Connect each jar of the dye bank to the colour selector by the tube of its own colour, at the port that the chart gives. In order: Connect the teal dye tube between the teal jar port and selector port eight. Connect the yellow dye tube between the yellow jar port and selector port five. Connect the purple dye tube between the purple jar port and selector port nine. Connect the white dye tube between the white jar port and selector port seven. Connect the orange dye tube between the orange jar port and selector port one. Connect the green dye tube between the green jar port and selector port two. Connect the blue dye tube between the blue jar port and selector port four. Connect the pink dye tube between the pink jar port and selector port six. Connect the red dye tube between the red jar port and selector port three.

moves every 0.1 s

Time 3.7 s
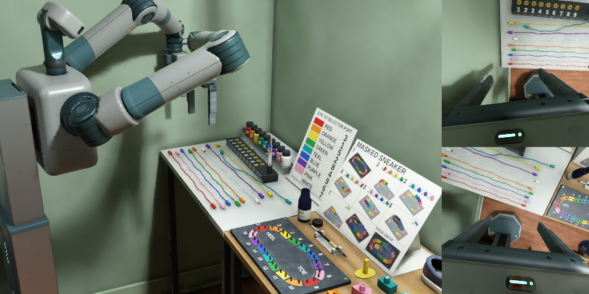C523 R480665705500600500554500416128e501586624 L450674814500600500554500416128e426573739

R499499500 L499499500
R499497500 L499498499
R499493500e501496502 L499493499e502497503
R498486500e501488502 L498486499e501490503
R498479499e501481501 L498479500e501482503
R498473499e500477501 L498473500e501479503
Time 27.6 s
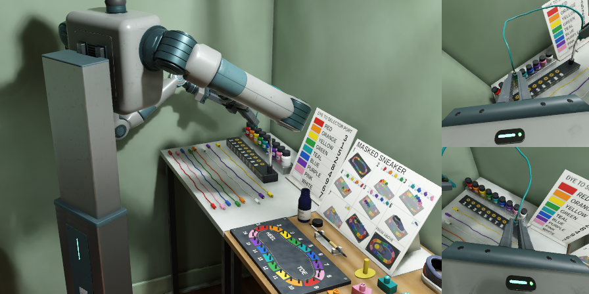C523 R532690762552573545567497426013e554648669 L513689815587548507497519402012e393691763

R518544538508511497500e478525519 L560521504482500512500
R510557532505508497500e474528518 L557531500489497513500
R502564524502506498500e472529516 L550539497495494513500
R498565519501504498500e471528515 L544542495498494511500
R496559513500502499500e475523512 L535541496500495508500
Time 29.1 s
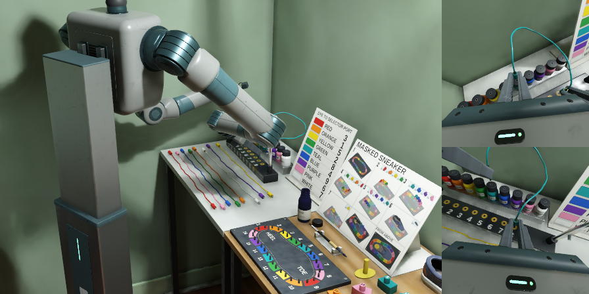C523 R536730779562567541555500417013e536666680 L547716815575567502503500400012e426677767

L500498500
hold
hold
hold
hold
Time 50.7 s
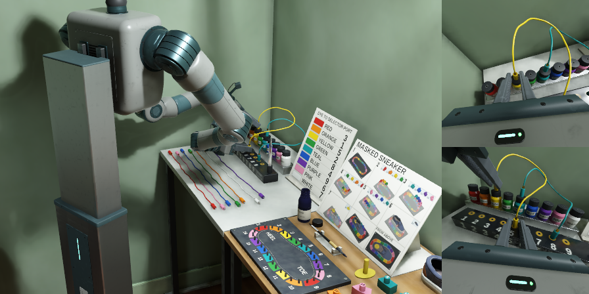C523 R528736805579534552555500416022e510672704 L539721837573567517523500403021e425676770

R499499499
R496498497 L496496498
R491496494e500499501 L490491497
R482492487499500500500e503500498 L479481494
R472487480497499500500e506501494 L466468491
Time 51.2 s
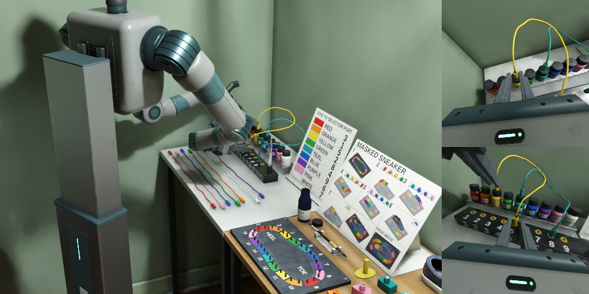C523 R525735803578534552555500416022e510671704 L536718836573567517523500403021e422678769

R469484474494497501500e513501488 L455458488
R474485469490494503500e522497483 L449452487500499500500e470517492
R483488465486491504500e533492479 L447451486e472514494
R493491460483489505500e541487474 L447451487501500502500
R501494456480487506500e547482470 L450458489503503505500
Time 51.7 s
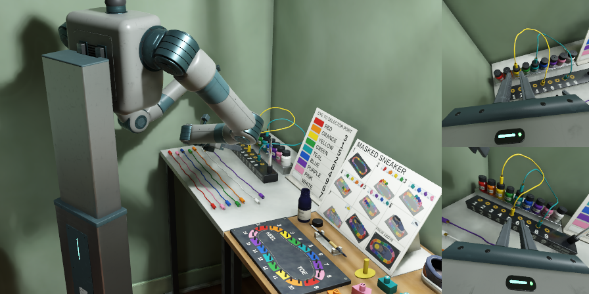C523 R515730789571547553564489424022e521670695 L514698831572567518524501403021e409686765

R508495452478485506500e552476467 L457470492507508509500
R512497449476484507500e553470467 L464486496510512514500
R515497449475484507500e551466468 L471501500513514517500
R515497451474484507500e545463472 L476513504515515518500
R514497453473485507500e540462477 L480524506517516519500
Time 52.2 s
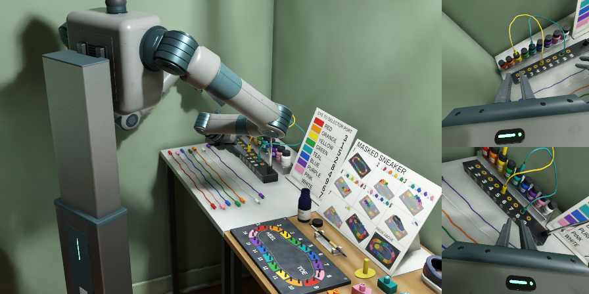C523 R520728768553571546581473448022e544657681 L499693830561577519506520402021e399685774

R513497455473486507500e534462484 L482531506517515521500
R512497456472486507500 L484536506517514522500
R512497458472487506500 L486537505516514523500
R511497460471487506500 L488538505515513523500
R510497461471488505500 L489536504514513524500
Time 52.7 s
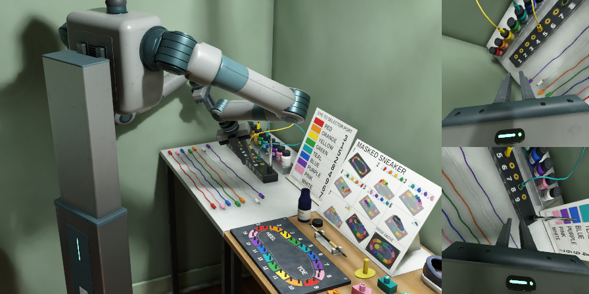C523 R525727749537590522592466481022e556642676 L492709833538588530474541412021e395682782

R510497462471488505500 L488534504514512524500
R509498464471488505500 L489529504513513525500
R509498466472489505500e503481515 L489526502511513526500
R508499467472489504500e500485518 L490521502510513526500
R508500468472489504500e498489519 L490518501509513526500
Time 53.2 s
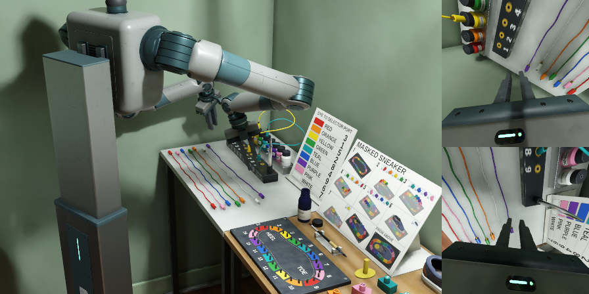C523 R529727733530595487595472512022e559633680 L488722834509590542441539429021e400677786

R508502468473489504500e495495520 L490515502509513526500
R507504469473490504500 L490512502508514526500
R507506472474490504500 L490512502507513527500
R506510474475490504500 L490513501506513526500
R505515478478491504500 L492516502505512524500
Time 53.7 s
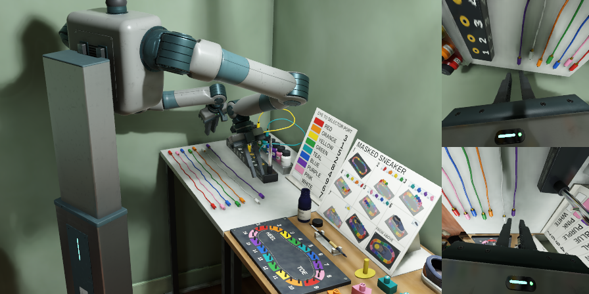C523 R533730720529584455592488536022e556633688 L484729836483583554416517448021e410672788

R504521482482493504500 L494522500504510520500
R503521488487495503500 L495522501503507515500
R501518492492496501500 L497520499502505508500
R500512497 L498512500501503504500
R499506499499499500500
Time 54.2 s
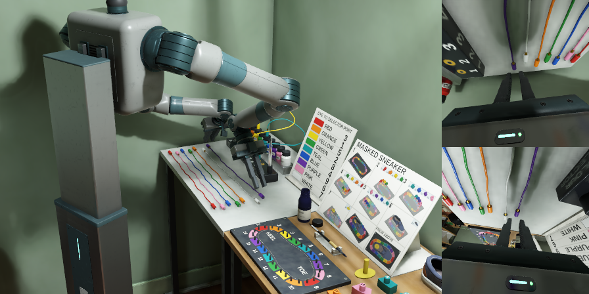C523 R535738715530575441589500545022e550639693 L482738836472575560409500458021e417671785

L499501499
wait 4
R499499500
hold
hold
R500503500 L499502500
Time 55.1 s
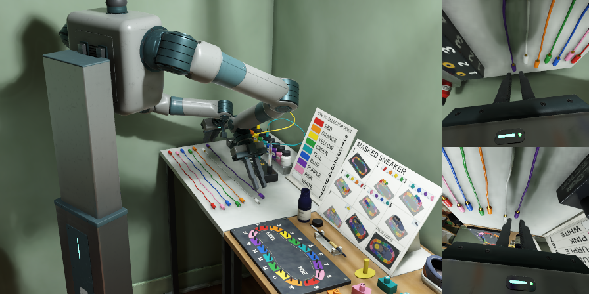C523 R535739715530575441589500545022e549640693 L482739836472575560409500458021e418671784

R500507500 L500506501
R501511500 L500511501
R500513500 L500513500
R500513500 L499513500
R499511499 L499511499
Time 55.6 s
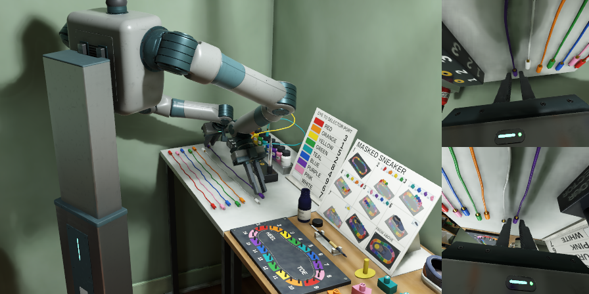C523 R535744715529575441589500545022e547643694 L482744837472575560409499458021e419672783

R499507499 L499507499
R499504499 L499504499
hold
hold
hold
R499499500500500500479 L499499499500500499479
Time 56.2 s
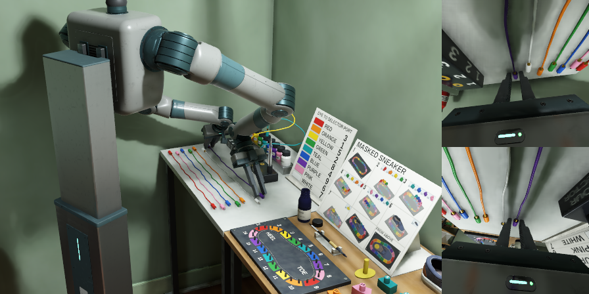C523 R535746715530575441589500545022e546644694 L482746836472575560409500458021e420672782

hold
hold
hold
hold
hold
R499491501502501499500 L500491497500499498500
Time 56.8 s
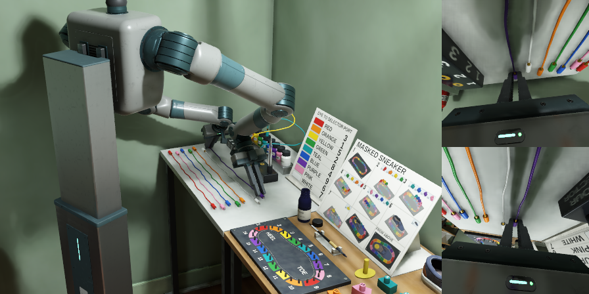C523 R535746715530575441589500545013e546644694 L482746836473575560409500458012e419672782

R497482504505502499500 L501482495500498495500
R495473508512505498500e518479489 L503472490500495488500
R492469511518508497500 L505467486500493481500
R491469513523510496500 L507466484500491475500
R490471513525511496500 L507468484500490472500
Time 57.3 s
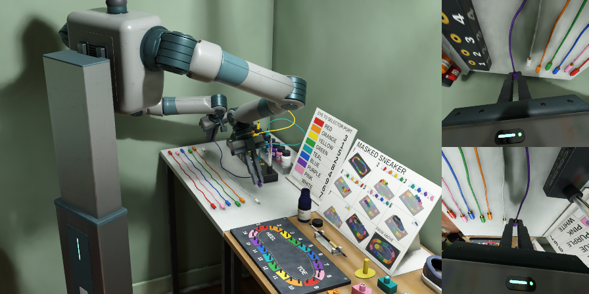C523 R533735719528586458593486534013e554636687 L485734831488581558416523450012e410675785

R491474513525511497500 L507471484499490471500
R491477514525512497500 L508473484499490471500
R491478515525512496500 L509474484498490471500
R490478515525512496500 L510475483497491471500
R490476515525512496500 L510474483496492470500
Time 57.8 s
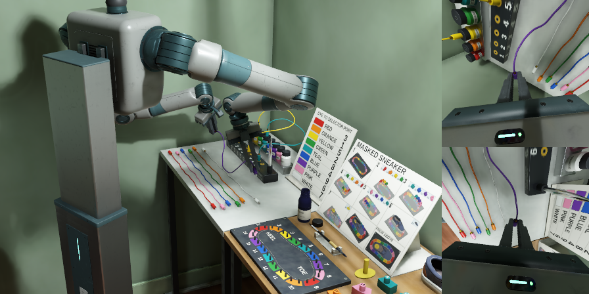C523 R529724726529595489596472509013e561632674 L489722824516582555442553438012e396682781

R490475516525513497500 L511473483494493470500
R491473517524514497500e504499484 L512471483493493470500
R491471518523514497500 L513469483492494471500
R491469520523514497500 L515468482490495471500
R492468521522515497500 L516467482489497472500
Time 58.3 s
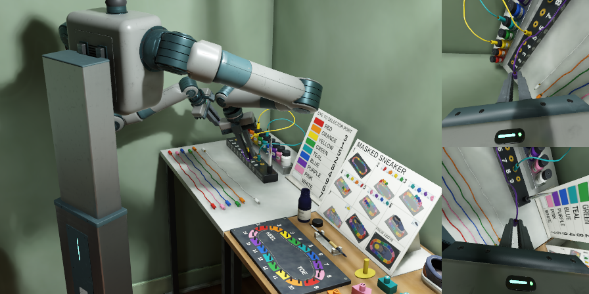C523 R525712734534592517593470477013e563632667 L495709816547574548476563426012e385688774

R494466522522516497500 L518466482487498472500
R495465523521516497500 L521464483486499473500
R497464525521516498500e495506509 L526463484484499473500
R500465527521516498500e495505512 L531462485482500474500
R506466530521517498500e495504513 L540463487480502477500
